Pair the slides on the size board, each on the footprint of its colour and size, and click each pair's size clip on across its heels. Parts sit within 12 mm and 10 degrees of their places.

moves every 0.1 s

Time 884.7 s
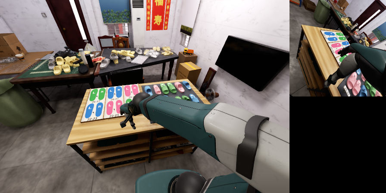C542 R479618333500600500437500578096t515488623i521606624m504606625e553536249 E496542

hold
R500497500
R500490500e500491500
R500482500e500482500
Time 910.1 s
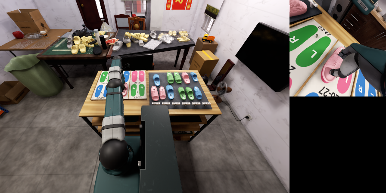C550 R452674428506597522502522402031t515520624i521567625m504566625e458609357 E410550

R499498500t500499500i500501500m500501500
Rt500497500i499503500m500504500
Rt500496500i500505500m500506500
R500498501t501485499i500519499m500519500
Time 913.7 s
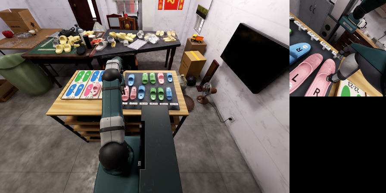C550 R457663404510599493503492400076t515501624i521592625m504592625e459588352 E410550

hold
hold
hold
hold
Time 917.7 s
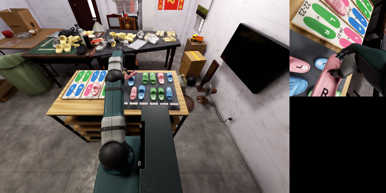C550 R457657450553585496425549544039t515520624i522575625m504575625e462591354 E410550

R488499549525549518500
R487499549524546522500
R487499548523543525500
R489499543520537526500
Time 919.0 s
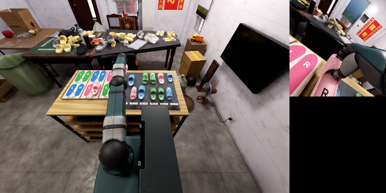C550 R447657483491598520500480598039t515520624i522575625m504575625e464604357 E410550

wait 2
R499499499500500500500
Rt502509499i499491499
R499500500
hold
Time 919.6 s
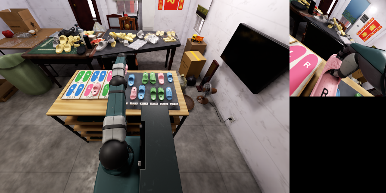C550 R447657483491598520500480598039t516521624i521575625m504574625e464604357 E410550

hold
B501500500
B510500500
B525500500
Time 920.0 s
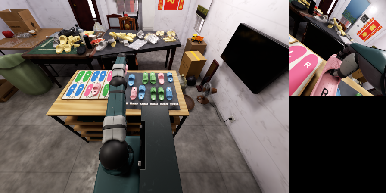C550 R446657483491598520500480598039t516521624i521575626m504574625e462604357 E410550

B539500500
B545500500
Rt500508499 B541500500
B529500499
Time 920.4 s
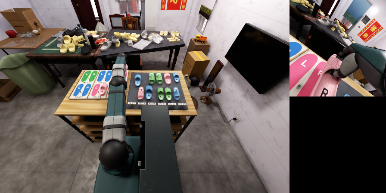C550 R447657483491598520500480598039t516521624i521575626m504574625e464604357 E410550

B513500499
hold
hold
hold
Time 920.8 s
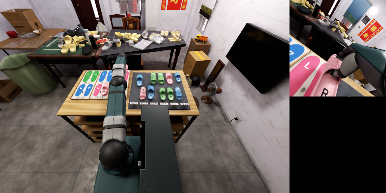C550 R447657483491598520500480598039t516521624i521575626m504574625e463604357 E410550

hold
hold
hold
hold
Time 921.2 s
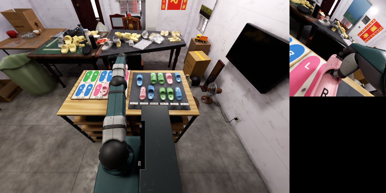C550 R447657483491598520500480598039t516521624i521575626m504574625e464604357 E410550

R500503501501500500500
R501507502t499508499
R501513502502500500500
R500518502502500500500
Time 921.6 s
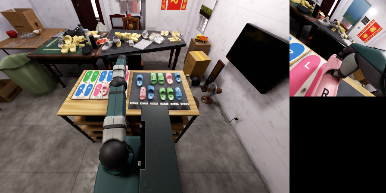C550 R447661484491597522500478598039t515521624i521575626m504574625e464606357 E410550

R500521501
R500523500
R500520500
R500518500
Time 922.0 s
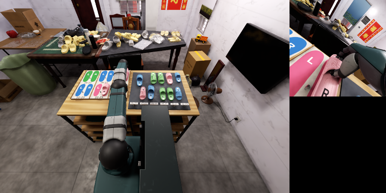C550 R447670484491597522500478597039t515521624i521575626m504574625e464611358 E410550

R500512500
R500509500
hold
hold
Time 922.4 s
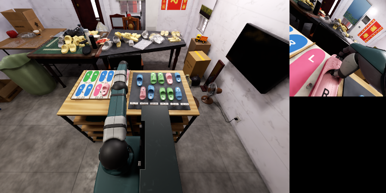C550 R447673484491597522500478598039t515521624i521575626m504575625e464615358 E410550

hold
R500500500t500504499i500495499m500498499
R500499500t500499500i500499500m500499500
R500498500t500498500i500502500m500502500
Rt500496500i500504500m500504500
Rt500490501i500511500m500511500
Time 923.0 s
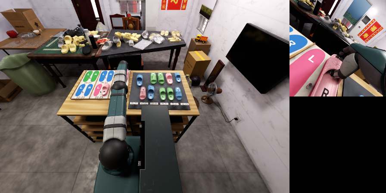C550 R447673485491597522500478598046t514518624i521578626m504578625e464614358 E410550

R501498500t501481500i500518499m500518499
R501493500t501485501i500513500m500513500
R500487499
R500479499t500498500
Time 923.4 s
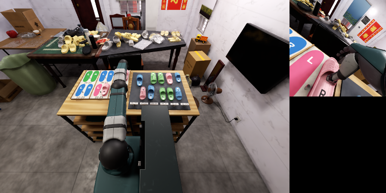C550 R447669484491597522500478597077t515501625i521593626m504593625e464612358 E410550

R502474497i500499500
R510478489498500498500
R519486478495499496500
R525494468493499495500
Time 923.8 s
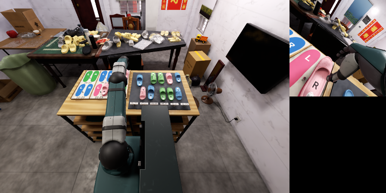C550 R453661478494598518499482598076t515502624i521592626m504593625e465596355 E410550

R527501464492499495500
R523506469493499496500
R517508477494499497500
R509507487496499498500
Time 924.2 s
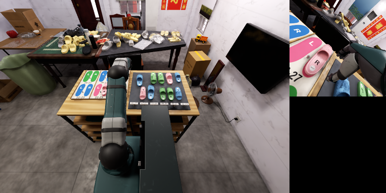C550 R461663466500600509497491600076t515501624i521592626m504593625e469581350 E410550

hold
hold
hold
R501500500
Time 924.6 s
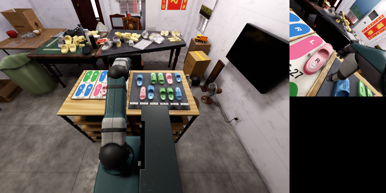C550 R462664465500600509496491600076t515501624i521592626m504593625e469581350 E410550

hold
R502500501
hold
R501500500500500500500
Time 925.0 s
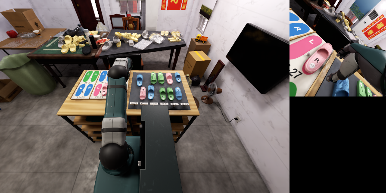C550 R462664465500600509496491600076t515501624i521592626m504593625e469581350 E410550

hold
hold
B499500500
B492500500
B477500500
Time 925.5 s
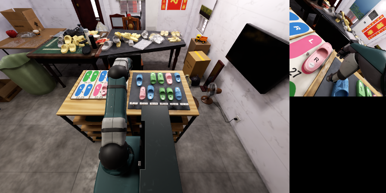C550 R463664466501600509496491600076t515501624i521592626m504593625e469581350 E410550

B462500500
B452500500
B452500501
B459500501
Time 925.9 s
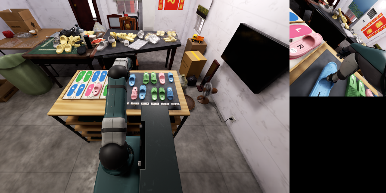C550 R462664465500600509497491600076t515501624i521592626m504593625e467581350 E410550

B473500500
hold
hold
hold
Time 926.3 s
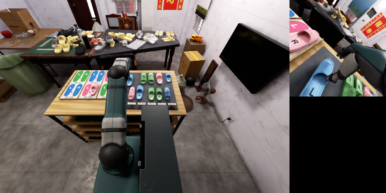C550 R462664465500600509496491600076t515501624i521592626m504593625e470581350 E410550

hold
hold
hold
R498503499
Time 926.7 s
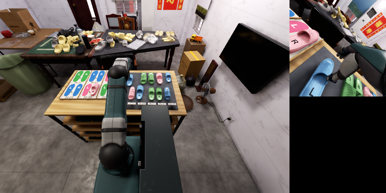C550 R462664465500600509496491600076t515501624i521592626m504593625e469581350 E410550

R498507499
R497513499
R497518499
R498520500
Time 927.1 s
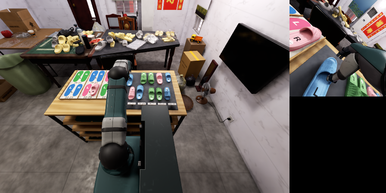C550 R461670465500600509496491600076t515501624i521592626m504593625e469583351 E410550

R499521500
R500516500
R500511499
R500506499
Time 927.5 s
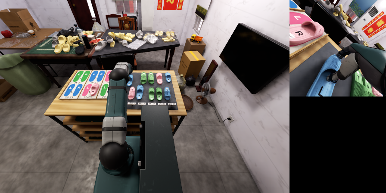C550 R461676465500600509496491600076t515501624i521592626m504593625e469587353 E410550

R500502500
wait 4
R499500500
hold
R499499500
